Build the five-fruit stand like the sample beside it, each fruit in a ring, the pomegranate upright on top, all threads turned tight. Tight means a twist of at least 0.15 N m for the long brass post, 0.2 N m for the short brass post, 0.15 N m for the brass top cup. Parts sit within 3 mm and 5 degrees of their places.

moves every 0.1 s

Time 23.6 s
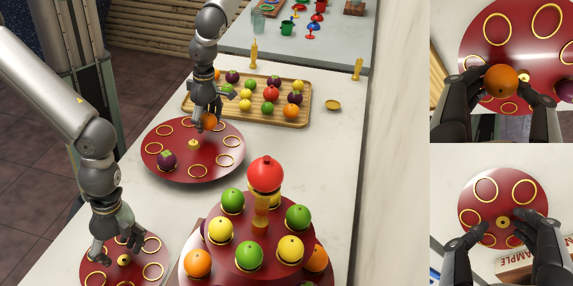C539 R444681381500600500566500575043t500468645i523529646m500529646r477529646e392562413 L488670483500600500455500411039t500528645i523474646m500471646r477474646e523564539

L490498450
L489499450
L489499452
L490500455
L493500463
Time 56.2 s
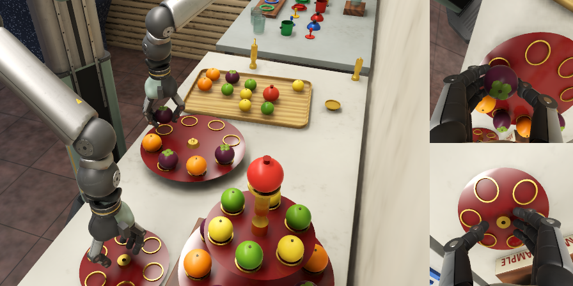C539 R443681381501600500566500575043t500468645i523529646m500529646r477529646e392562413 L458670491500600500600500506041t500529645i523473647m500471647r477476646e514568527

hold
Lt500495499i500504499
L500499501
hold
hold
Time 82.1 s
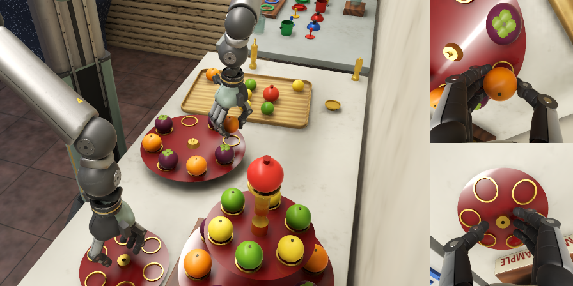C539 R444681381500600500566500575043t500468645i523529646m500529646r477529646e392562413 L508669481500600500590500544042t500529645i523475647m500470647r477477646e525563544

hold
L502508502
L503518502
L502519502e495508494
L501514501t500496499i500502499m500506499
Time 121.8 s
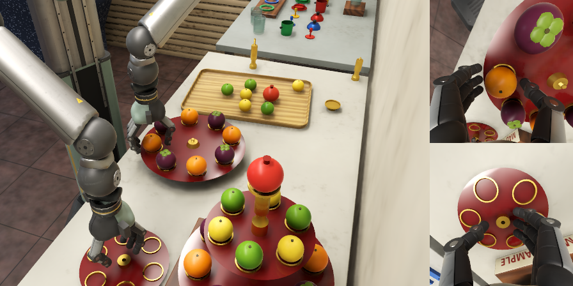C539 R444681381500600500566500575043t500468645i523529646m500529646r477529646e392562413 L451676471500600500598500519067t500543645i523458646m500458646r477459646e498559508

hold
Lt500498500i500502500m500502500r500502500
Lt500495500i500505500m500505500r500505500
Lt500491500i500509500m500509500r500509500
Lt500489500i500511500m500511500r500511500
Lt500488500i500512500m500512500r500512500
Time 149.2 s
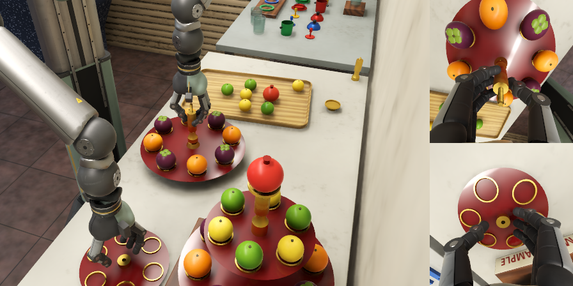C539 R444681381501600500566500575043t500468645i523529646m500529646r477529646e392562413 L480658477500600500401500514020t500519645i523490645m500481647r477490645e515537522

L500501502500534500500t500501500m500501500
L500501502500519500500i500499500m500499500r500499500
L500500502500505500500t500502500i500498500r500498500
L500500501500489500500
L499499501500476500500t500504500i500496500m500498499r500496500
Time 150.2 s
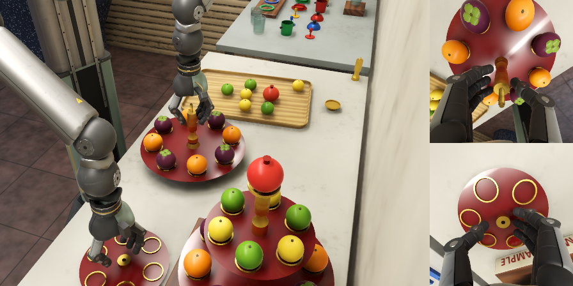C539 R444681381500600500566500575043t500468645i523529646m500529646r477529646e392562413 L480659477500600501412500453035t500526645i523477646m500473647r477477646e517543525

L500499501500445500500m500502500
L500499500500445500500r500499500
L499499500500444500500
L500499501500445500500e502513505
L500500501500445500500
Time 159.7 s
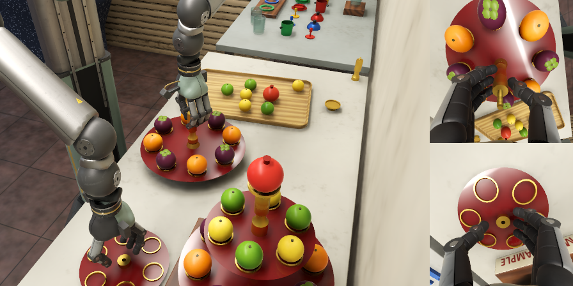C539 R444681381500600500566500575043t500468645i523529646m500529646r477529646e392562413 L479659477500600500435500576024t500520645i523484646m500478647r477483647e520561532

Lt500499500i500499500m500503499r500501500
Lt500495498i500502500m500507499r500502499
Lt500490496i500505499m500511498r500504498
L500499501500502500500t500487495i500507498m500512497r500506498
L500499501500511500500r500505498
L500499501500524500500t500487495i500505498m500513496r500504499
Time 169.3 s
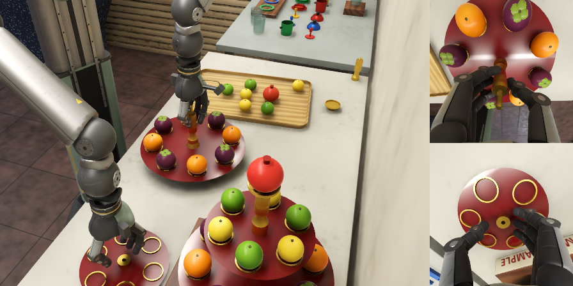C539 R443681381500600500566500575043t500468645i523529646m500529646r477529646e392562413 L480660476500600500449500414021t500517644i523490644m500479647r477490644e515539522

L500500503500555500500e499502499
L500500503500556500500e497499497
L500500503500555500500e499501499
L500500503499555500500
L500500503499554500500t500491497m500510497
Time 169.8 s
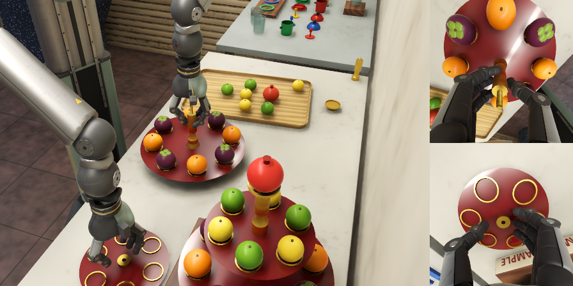C539 R444681381500600500566500575043t500468645i523529646m500529646r477529646e392562412 L479660476500600500400500501021t500517644i523490644m500479647r477490644e514538521

L500500503500544500500t500497499m500504499
L500500503500531500500t500501500m500499500
L500500502500517500500i500499500r500499500
L500500502500504500500t500501500i500498500r500498500
L500499502500489500500t500501500m500499500
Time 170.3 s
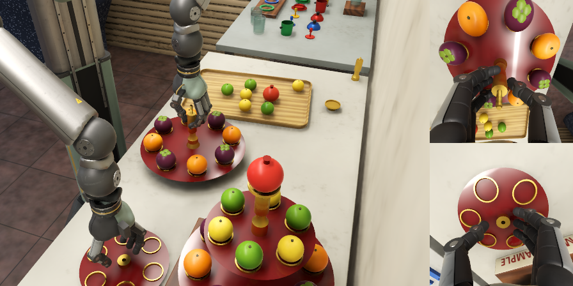C539 R444681381500600500566500575043t500468645i523529646m500529646r477529646e392562413 L479660477500600500407500537024t500519644i523489644m500477647r477489644e512534519

L499499502500475500500t500503500i500496500m500497500r500496500
L498500502500461500500t500507500i500491501m500495499r500491501
L498499501500450500500i500490502r500490502
L498499502500446500500i500491502m500499499r500491502
L499499502499444500500t500502501i500494502m500501500r500494502
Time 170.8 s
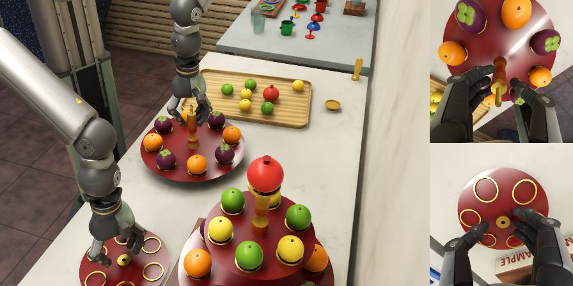C539 R444681381500600500566500575043t500468645i523529646m500529646r477529646e392562413 L478660477500600500410500456035t500525644i523479646m500473646r477479646e515541522

L499499502500444500500m500503500
L499499502500445500500i500498501
L499500501500444500500r500499500
L500500501500445500500i500499500r500499500e503513506
L501499501500444500500t500501500
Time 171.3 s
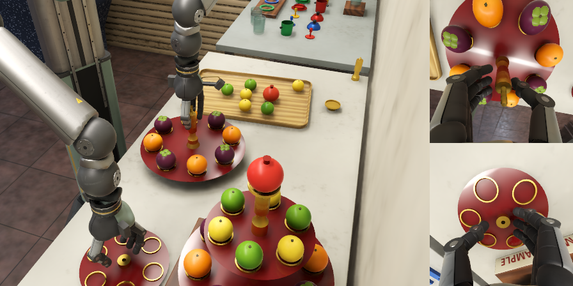C539 R444681381500600500566500575043t500468645i523529646m500529646r477529646e392562413 L478660477500600500484500401032t500526645i523476647m500476646r477476647e518550527

L500499502500446500500
L500500502500446500500
L501499502500446500500
L501499502500444500500
L500500503500444500500t500499499e500505501
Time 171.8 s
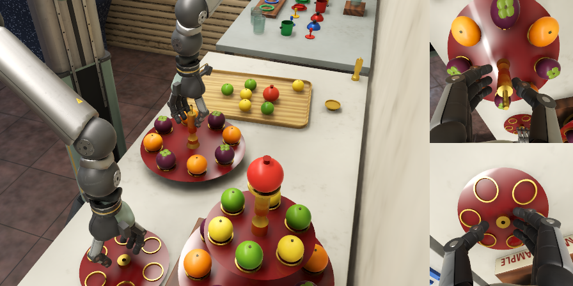C539 R444681381500600500566500575043t500468645i523529646m500529646r477529646e392562413 L479660478500600500583500444034t500527645i523476647m500476646r477476647e520558531

L499500503500445500500e499500498
L499498502500445500500t500498499e500501500
L499499502500444501500e500499500
L499500502500444501500t500499500e499498498
L500499502500444500500e499498498
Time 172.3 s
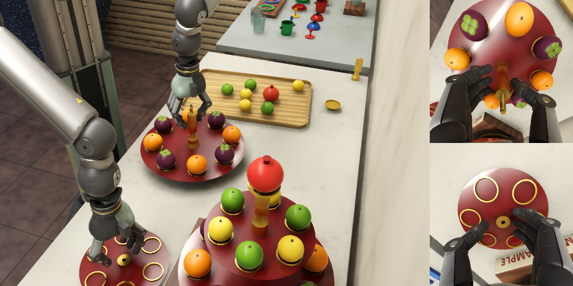C539 R444681381501600500566500575043t500468645i523529646m500529646r477529646e392562413 L478660478500600500594500534033t500526644i523476647m500476646r477476647e520557531

L500499502501447500500i500502500m500501500r500502500
L499499501500456500500t500496500i500505500m500504500r500505500e499499498
L499500502500467500500t500493500i500509500m500508500e499493496
L499499501500483500500t500490500i500505500m500509500r500505500
L499499501500494500500t500496500i500505500m500501500r500505500
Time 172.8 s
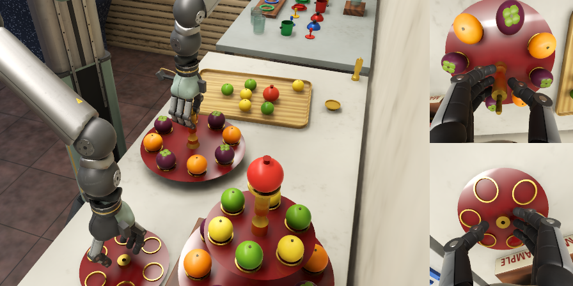C539 R444681381500600500566500575043t500468645i523529646m500529646r477529646e392562413 L478660478500600500550500586023t500521645i523482647m500480647r477480647e519556530

Lt500496500i500504500m500498500r500505500
Lt500499500i500501500m500502500r500501500
Lt500495498i500502499m500505499r500501499
Lm500506499r500501499
L500499502500502500500t500493497i500503498m500507498r500503498
L501499502500511500500t500489495i500505498m500509497r500506498
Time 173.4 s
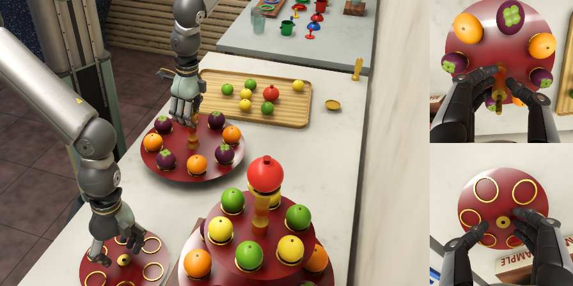C539 R444681381500600500566500575043t500468645i523529646m500529646r477529646e392562413 L478660478500600500550500586018t500516644i523486646m500481647r477484646e519556530

L502499503500523500500t500487495i500506498m500510497r500507498
L502499503499537500500t500487495i500505499m500512497r500507498
L503499503499548500500t500487495i500504499m500512496r500507498e500486497
L503499502500552500500t500487495m500513496r500508498
L503499501500554500500
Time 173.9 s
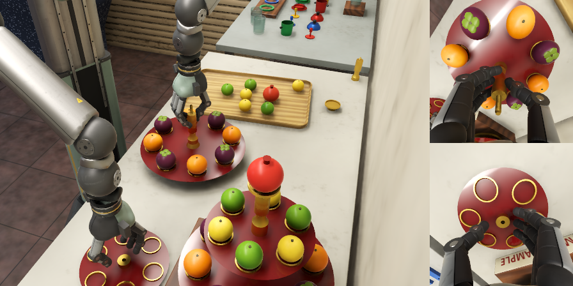C539 R444681381500600500566500575043t500468645i523529646m500529646r477529646e392562413 L480660479500600500591500542016t500515643i523492644m500481647r477485646e519551529

L503499500500555500500t500485493i500502499m500514495r500509497
L502499500500553500500e496484493
L502499499500553500500
L501499499500554500500t500483493i500502500m500514495r500509497
L500499498499554500500t500481492i500502500m500515495r500510497e492486490
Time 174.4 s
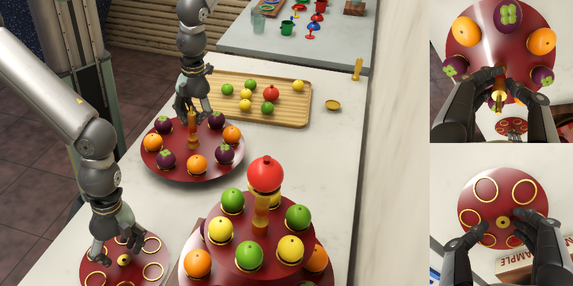C539 R444681381500600500566500575043t500468645i523529646m500529646r477529646e392562413 L482660478500600501583501444016t500515644i523494643m500481647r477485646e518543525

L499499498499553500500t500481491i500502499m500516494r500510496e495490493
L498499498499553500500e496497495
L498499499500554500500e497500496
L497499499500555500500e497500496
L496499499500554500500e498503497
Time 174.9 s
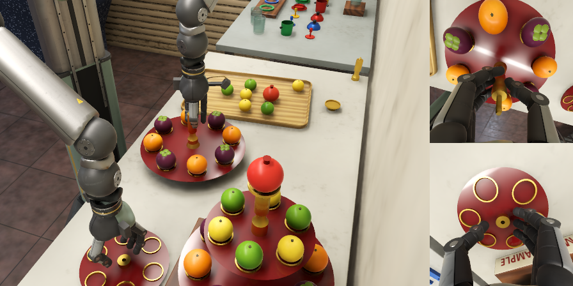C539 R444681381500600500566500575043t500468645i523529646m500529646r477529646e392562413 L482660475500600500487500401015t500514644i523496642m500482647r477486646e515539523

L495499500500554500500e496500495
L495499501499552500500e494493493
L495499502499544500500
L497499502500531500500
L500499502500518500500m500521493r500506498
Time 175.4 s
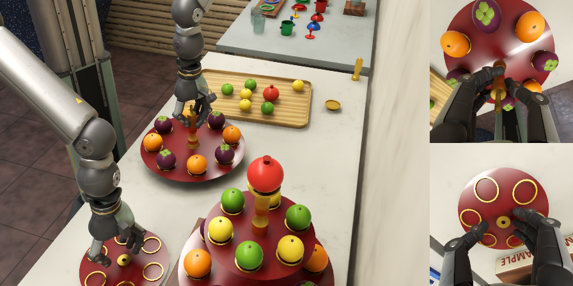C539 R443681381501600500566500575043t500468645i523529646m500529646r477529646e392562413 L480660474500600500418500443018t500514643i523496642m500478647r477489645e513536519

L501499502
Lr500503499
hold
Lt500486494m500517495r500502499
Lt500495498m500506498r500501499
Lt500501500m500499500r500499500
Li500499500
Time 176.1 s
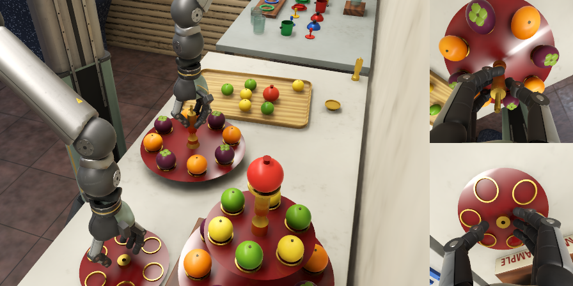C539 R444681381501600500566500575043t500468645i523529646m500529646r477529646e392562413 L480660475500600500415500447021t500516644i523496642m500477647r477489645e512536519

Li500498500r500499500
Lt500500499m500499500r500498500
Lt500502500i500496501m500497500r500496500
Lt500507500i500489502m500494499r500489500
Lt500513500i500482503m500492499r500485500
Lt500513501i500483504m500495500r500484501
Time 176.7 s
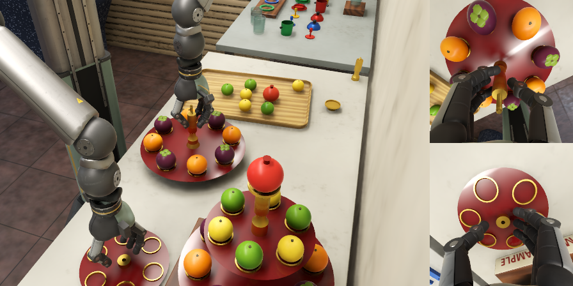C539 R444681381500600500566500575043t500468645i523529646m500529646r477529646e393562413 L480660475500600500415500447029t500520644i523489643m500473647r477483645e512536519

Lt500507501i500488503m500499500r500492501
Li500493502m500502500r500498501
hold
Lm500503500
hold
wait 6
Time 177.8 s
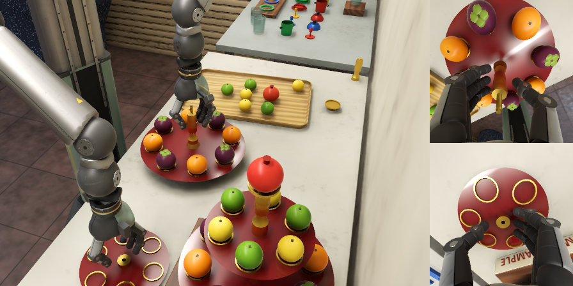C539 R444681381500600500566500575043t500468645i523529646m500529646r477529646e392562413 L480660475500600500415500447038t500529645i523474647m500473647r477473646e512536519

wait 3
L500498502
L500487502
L500475502
L500463503
L501457506
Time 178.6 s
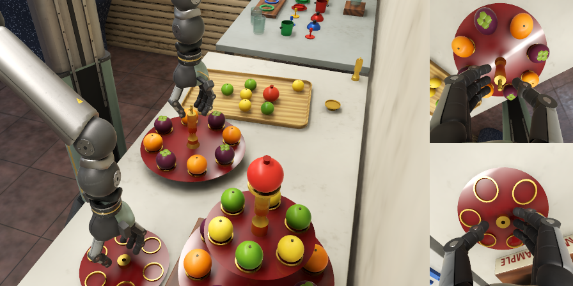C539 R444681381500600500566500575043t500468645i523529646m500529646r477529646e392562413 L480648475500600500415500447038t500529645i523474647m500473647r477473646e514529522

L506461514
L511471524
L517484535e515484531
L521495543e517491535
L522503547e523504542
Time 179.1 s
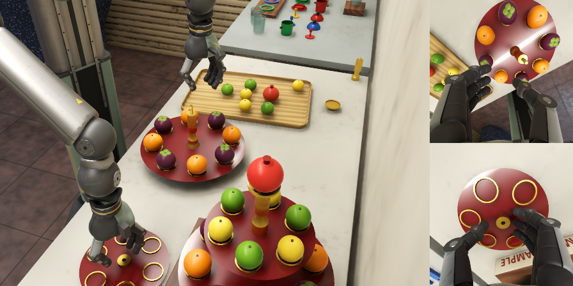C539 R443681381500600500566500575043t500468645i523529646m500529646r477529646e392562413 L487638489500600500415500447038t500529645i523474647m500473647r477473646e521518537

L522508547500500500500e527522548
L521514546e525531549
L521517545e520532550
L521519543e516533553
L520521542500500499500e510531550
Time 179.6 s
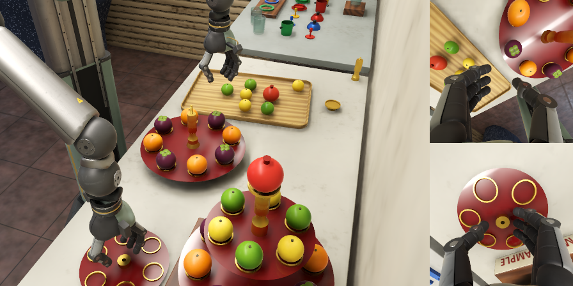C539 R444681381500600500566500575043t500468645i523529646m500529646r477529646e392562413 L500646516499600500415499447038t500529645i523474647m500473647r477473646e533532565

L519524541e506529551
L518524539e501525546
L515521532e498518536
L510517523e498512524
L506509512e499507514
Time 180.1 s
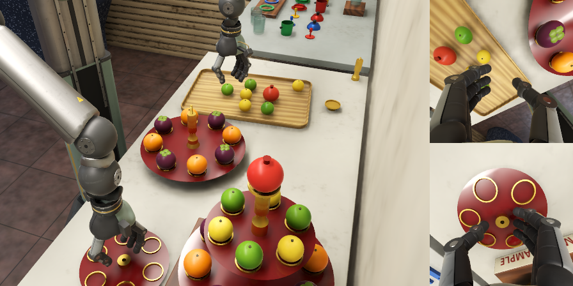C539 R444681382500600500566500575043t500468645i523529646m500529646r477529646e392562413 L508657532500600500415500447038t500529645i523474647m500473647r477473646e534544588

L503506507e499507508
hold
L499500501
hold
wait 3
L498499500
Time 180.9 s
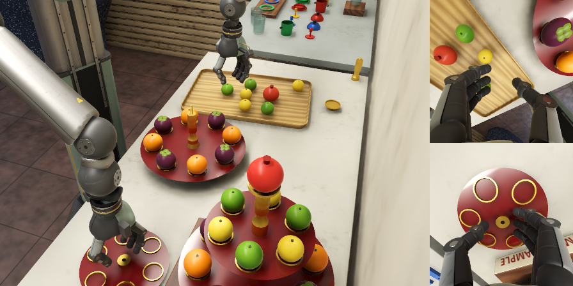C539 R444681382500600500566500575043t500468645i523529646m500529646r477529646e392562413 L509659534500600500415500447038t500529645i523474647m500473647r477473646e533546590

hold
hold
hold
R502504499502500499500
R504510496503500497500
R502512497
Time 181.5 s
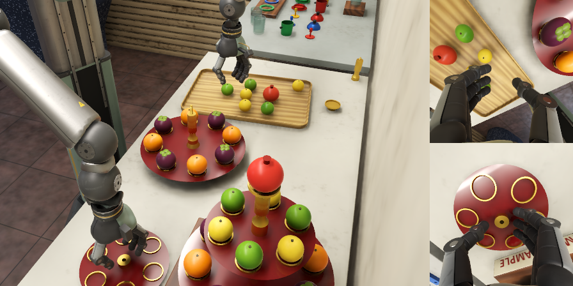C539 R445683381502600502566497575043t500468645i523529646m500529646r477529646e394565414 L508659534500600500415500447038t500529645i523474647m500473647r477473646e533546590

R500510499
R500505501
hold
hold
hold
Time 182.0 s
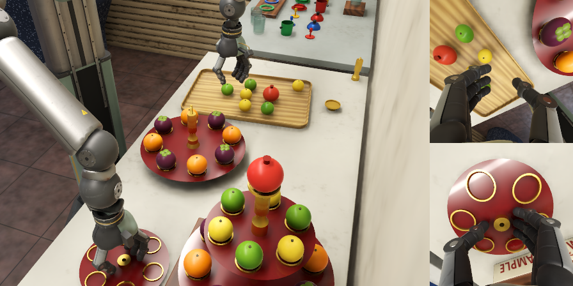C539 R445686380503600503566496575043t500468645i523529646m500529646r477529646e395568415 L508659534500600500415500447038t500529645i523474647m500473647r477473646e533546590

hold
R498501500
R499503501
R499504502
R499505502501500500500t500501500i500499500m500499500r500499500
Rt500505500i500495500m500495500r500495500
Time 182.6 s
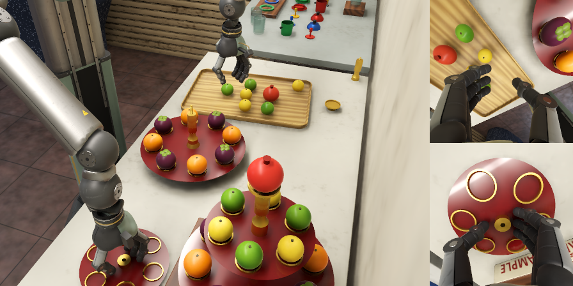C539 R445687380503600502566497575043t500469644i523529646m500529646r477529646e396568416 L508658534500600500415500447038t500529645i523474647m500473647r477473646e533546590

Rt500508501i500492500m500492500r500492500
Rt500511501i500489500m500489500r500489500
Rt500511500i500488500m500488500r500488500
Rt500512500i500489500m500501500r500489500
Rt500513500i500495500r500495500
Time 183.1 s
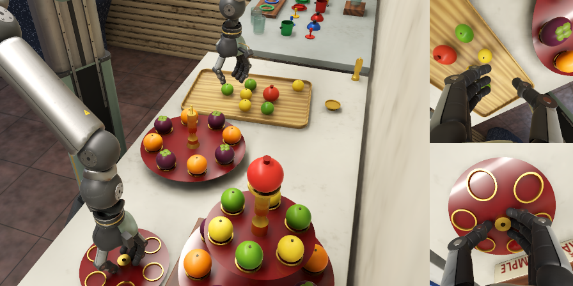C539 R445686380502600502566497575030t500476645i523516647m500523648r477516647e397568416 L508659534500600500415500447038t500529645i523474647m500473647r477473646e533546590

R499504503t500512500i500495500r500495500
Rt500505498i500499499m500491498r500499499
Rt500510495i500493498m500485497r500493498
Rt500513493i500492497m500482496r500492497
Rm500485497
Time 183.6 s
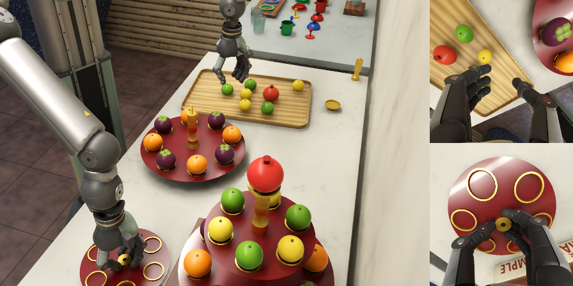C539 R446687380502600502566497575023t500482644i523508645m500523647r477508645e397568416 L508659534500600500415500447038t500529645i523474647m500473647r477473646e533546590

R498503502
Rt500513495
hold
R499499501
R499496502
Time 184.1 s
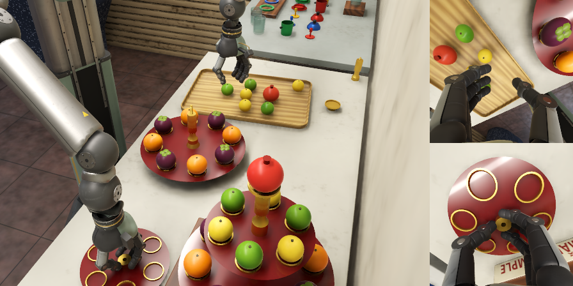C539 R445687380503600503566495575022t500483643i523505644m500523647r477505644e396568416 L508659534500600500415500447038t500529645i523474647m500473647r477473646e533546590

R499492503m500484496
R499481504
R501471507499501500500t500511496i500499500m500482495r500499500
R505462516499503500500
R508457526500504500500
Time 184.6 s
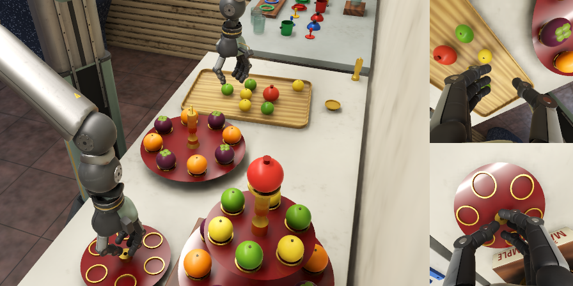C539 R447675384503600502568496573004t500491641i523504644m500513645r477504644e390560411 L508658533500600500415500447038t500529645i523474647m500473647r477473646e533546590

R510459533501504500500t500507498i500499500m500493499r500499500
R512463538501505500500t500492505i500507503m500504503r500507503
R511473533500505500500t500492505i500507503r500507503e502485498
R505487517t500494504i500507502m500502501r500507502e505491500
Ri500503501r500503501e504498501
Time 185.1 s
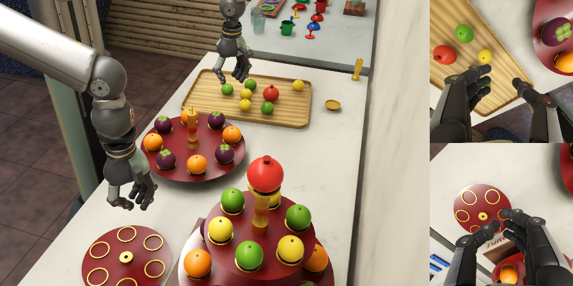C539 R452659399503600502573496568005t500488644i523509646m500511647r477509646e386550409 L508659534500600500415500447038t500529645i523474647m500473647r477473646e533546590

hold
R499500500500500500500t500499500i500502500m500501500r500502500
R497506496t500495500i500505500m500505500r500505500
R494515489t500492500i500508500m500508500r500508500
R491525481499501501500t500489500i500511500m500510500r500511500
